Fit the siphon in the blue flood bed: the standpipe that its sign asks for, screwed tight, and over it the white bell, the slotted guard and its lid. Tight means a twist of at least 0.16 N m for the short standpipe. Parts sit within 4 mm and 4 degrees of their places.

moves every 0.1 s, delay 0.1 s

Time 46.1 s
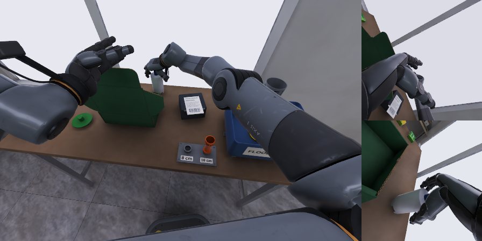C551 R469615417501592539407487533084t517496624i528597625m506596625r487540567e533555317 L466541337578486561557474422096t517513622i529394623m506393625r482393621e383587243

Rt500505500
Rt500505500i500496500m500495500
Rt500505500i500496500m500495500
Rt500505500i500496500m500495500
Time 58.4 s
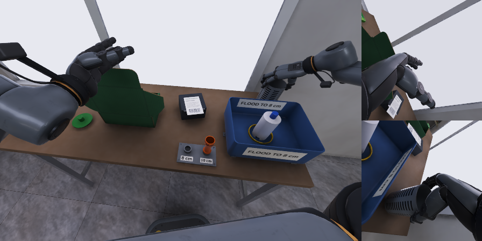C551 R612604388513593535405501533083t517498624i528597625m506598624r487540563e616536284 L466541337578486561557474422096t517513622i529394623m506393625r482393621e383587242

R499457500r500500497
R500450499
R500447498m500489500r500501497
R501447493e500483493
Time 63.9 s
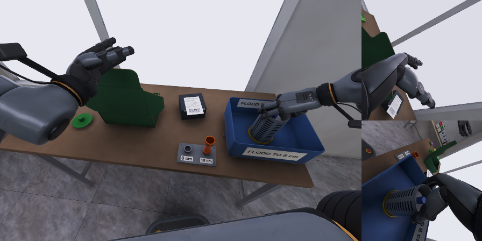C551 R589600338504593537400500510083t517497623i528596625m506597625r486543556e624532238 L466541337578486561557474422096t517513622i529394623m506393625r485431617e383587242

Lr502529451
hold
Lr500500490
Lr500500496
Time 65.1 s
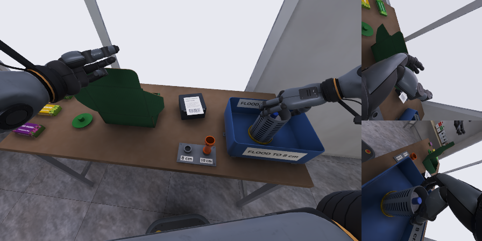C551 R590593338504593537400500510093t517492623i529601624m506603625r486542557e624532237 L456545335577500564551438440060t517493624i527416625m506416625r487460567e379580241

R520466506498504499500i500504499r500499505 L472508492466497488500t500497500
R534474510498506499500i500503499m500501500r500499505 L472508492466495488500t500501500i500501500m500501500
R544485513498508499500r500499505 L472507492466492488500t500494500i500503500m500503500r500500499
R548492514498509499500r500499504 L472508492467490488500t500499500i500501500m500501500r500499500
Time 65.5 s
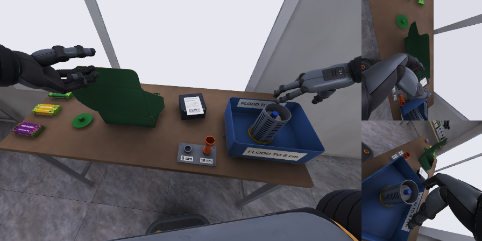C551 R603581341508594534402502519096t517487622i529603624m506607625r487541564e624532238 L443549331574520565539409484055t517490624i527418625m506418625r487460566e377572243

R549497514498509498500 L471508493467489488500t500498500i500502500m500502500r500499500
R549499514499509497500 L471509493467487488500i500499500m500499500r500500501
R548499513499509497500r500500501 L471509493468485488500e495477498
R547499513499509498500 L472509493470484488500e494469490
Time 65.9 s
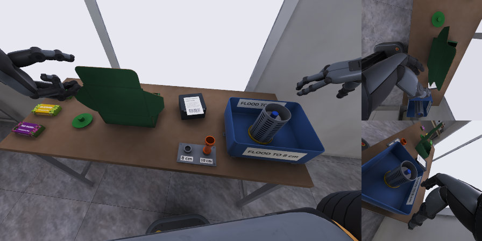C551 R625580347515594530405505532096t517487622i529603624m506607625r487540566e624529244 L430553327567539564519408535052t517488624i527419625m506419625r487460567e375563243

R544499512499509498500 L472509493471482488500e495470488
R538499510499508498500e500501518 L472510494471480489500e496472489
R530500508500506498500 L472513496472479489500e498477491
R522499507500504498500 L473516499474478489500e499489496
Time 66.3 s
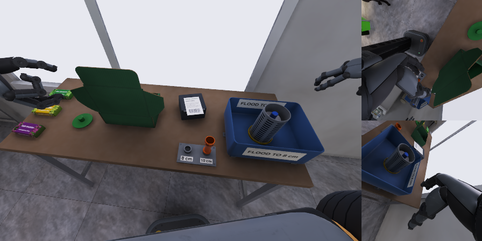C551 R642580352520594527410507542096t517487622i529603624m506607625r487540567e624529252 L417558325556556561488432573052t517488624i527419625m506418625r487460567e373551238

R515499504500503498500 L474520502475476489500
R507499502 L475524504476475490500
L476526506477474490500
R500500500 L477527507479472491500
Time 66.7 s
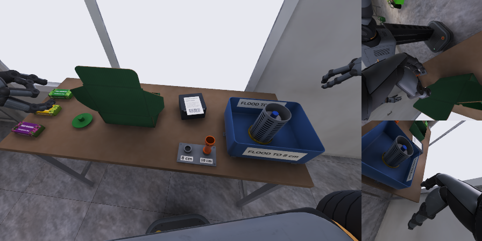C551 R646579353522594527411508544096t517487622i529603624m506607625r487540567e624528254 L406569326544570557450467580052t517488624i527419625m506418625r487460567e373552239

L477527507480471492500
L477527506481470492500
L477526507483469492500
L477526507485468493500
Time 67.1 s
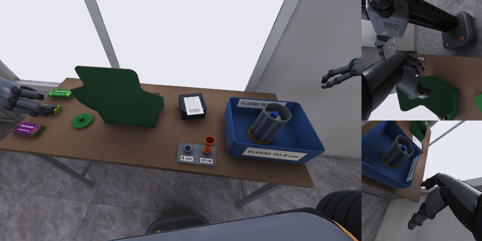C551 R646579353522594527411508544096t517487622i529603624m506607625r487540567e624528254 L395581329528581551416496554052t517488624i527419625m506418625r487460567e373554237

L477527507486467494500e500508488
L477527507487467494500e500508488
L477527507489466495500e500503484
R500500500 L477527507491465496500e500502482
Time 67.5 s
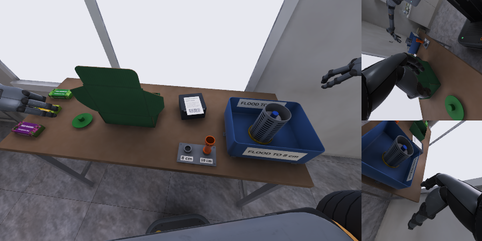C551 R646579353522594527411508544096t517487622i529603624m506607625r487540567e624528254 L385594332512589544401511505052t517488624i527419625m506418625r487460567e373557232

L479528509493465497500e500502484
L482530514494464498500e500500488
L486532521496464498500
L492534529498465499500
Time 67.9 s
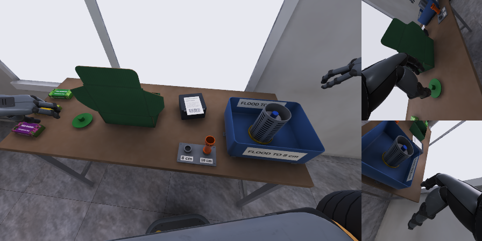C551 R646579353522594527411508544096t517487622i529603624m506607625r487540567e624529254 L376607338494593535413513452052t517488624i527419625m506418625r487460567e373558228

L498534533499469500500
L502529533500475500500
L504523529501481501500
L505517522502486501500
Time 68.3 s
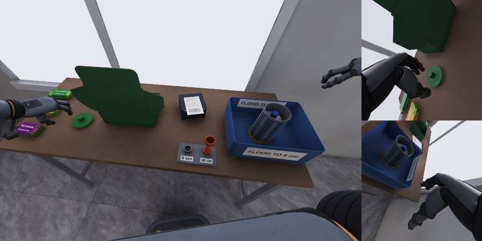C551 R646579353522594527411508544096t517487622i529603624m506607625r487540567e624528254 L375621351481594528439512422052t517488624i527419625m506418625r487460567e373561234

L504510514502491501500
L502504506501496501500
L500501502
hold
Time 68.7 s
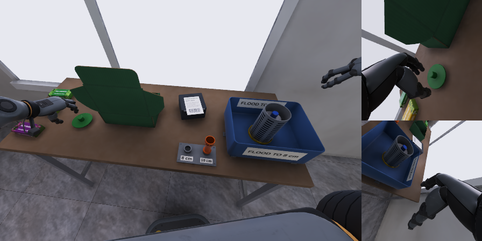C551 R646579353522594527411508544096t517487622i529603624m506607625r487540567e624528254 L376623354478593528446512417052t517488624i527419625m506418625r487460567e374562237

L501500500500500500500
hold
hold
hold
L504506506
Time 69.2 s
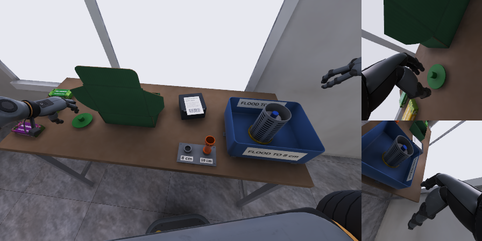C551 R646579353522594527411508544096t517487622i529603624m506607625r487540567e624528254 L376624354478593528446512417052t517488624i527419625m506418625r487460567e374561237

L508512512
L509515515
L508516513
L506517509
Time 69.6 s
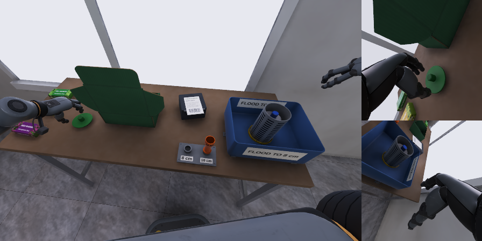C551 R646579353522594527411508544096t517487622i529603624m506607625r487540567e624528254 L379629359478594528446512417052t517488624i527419625m506418625r487460567e375567243

L504516505
L502514501
L500510500
L500506500
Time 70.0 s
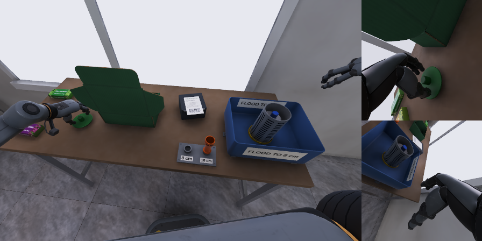C551 R646579353522594527411508544096t517487622i529603624m506607625r487540567e624528254 L381635361478593528446512417052t517488624i527419625m506418625r487460567e377570245

hold
L499504500
hold
hold
Lt501495500i500505500m500505500
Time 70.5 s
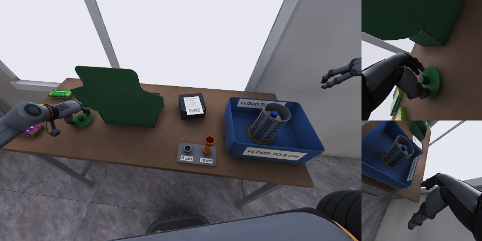C551 R646579353522594527411508544096t517487622i529603624m506607625r487540567e623529254 L380635362478593528446512417053t516488624i527419625m506418625r487460567e376570245

hold
Li500505500m500505500
Lt501495500i500505500m500505500
Li499505500m500505500
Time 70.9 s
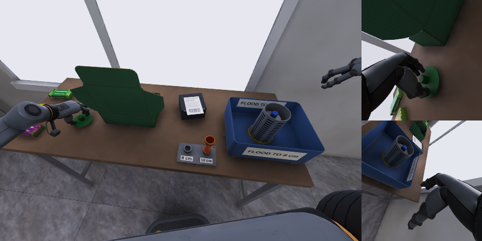C551 R646579353522594527411508544096t517487622i529603624m506607625r487540567e624529254 L380636362478593528446512417044t516485624i526425625m506424625r487460567e376570245

Lt501495500i499506500m500505500
Lt501495500i499506500m500505500
Lt502495500i499506500m500505500
Lt502495500i499506500m500505500
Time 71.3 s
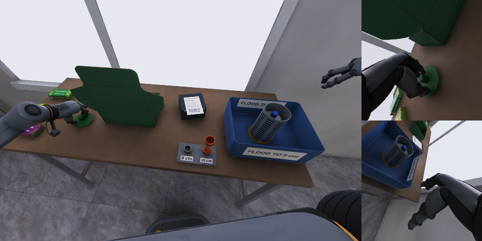C551 R646579353522594527411508544096t517487622i529603624m506607625r487540567e624529254 L380636362478593528446512417034t515482624i525431625m506431625r487460567e377571245

Lt502494500i500501500m500505500
Lm500505500
Lt501494500m500500499
Lt501494500
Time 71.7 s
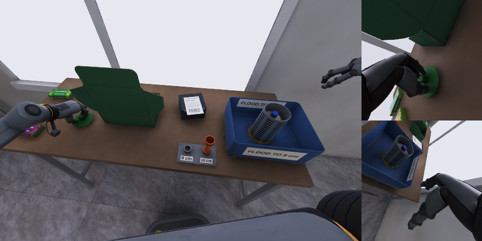C551 R646579353522594527411508544096t517487622i529603624m506607625r487540567e624528254 L380636362478593528446512417027t516477624i525432625m506434625r487460567e377571245

Lt501494500
Lt501494500
Lt501494500m500500501
Lt501494500
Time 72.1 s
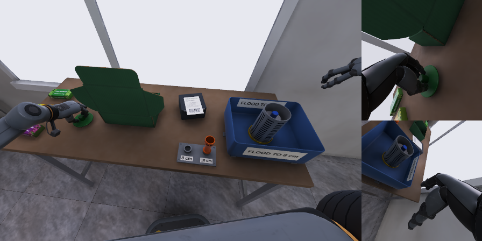C551 R646579353522594527411508544096t517487622i529603624m506607625r487540567e624528254 L380636362478593528446512417022t516471624i525432625m506432624r487460567e377571245

Lt501494500
Lt501494500
Lt501498499i500503499m500502499
Lt502493498i500506499m500505498r500500498
Lt502488496i499509498m500508497r500500497
Lt503484495i499510498m500509497
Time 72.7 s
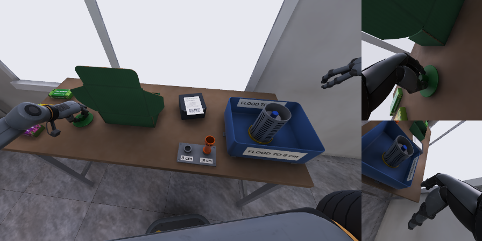C551 R646579353522594527411508544096t517487622i529603624m506607625r487540567e624528254 L381636362478593528446512417017t516467624i525433625m506434625r487460565e377571245

Lr500500497
L500501499r500500497
Lr500500497e497487504
L500501500r500500497e496479505
Le497480506
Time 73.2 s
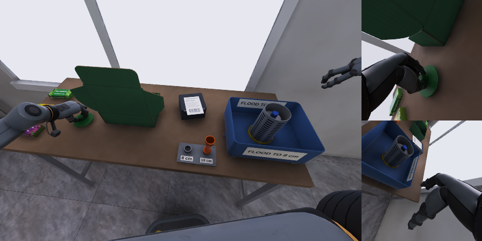C551 R646579353522594527411508544096t517487622i529603624m506607625r487540567e624529254 L381636361478593528446512417016t516467623i525434625m506434624r487460561e376566246

Lt502487496i499507498m500506498r500500497e498483505
Lt503485495i499508498m500507498e499484504
L500501500r500499498e499485505
Lt502487496m500506498e499487507
